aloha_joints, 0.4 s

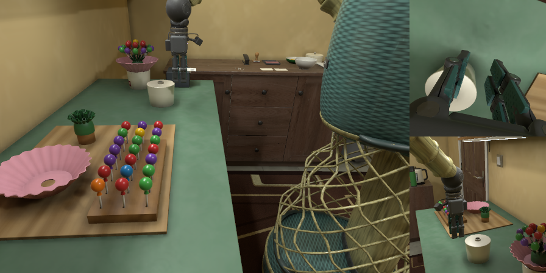R joints 129 15 42 105 -54 -53 46, 702 -1 126, 0 -1 -100, -26 97 -1, 36. Torso joints 612. Camera 372 925 380, 21 -86 -46, -97 -25 2
[2.258, 0.259, 0.741, 1.827, -0.942, -0.931, 0.801, 0.33, 0.612]

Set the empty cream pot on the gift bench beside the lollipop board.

[2.266, 0.264, 0.750, 1.795, -0.918, -0.964, 0.768, 0.33, 0.612]
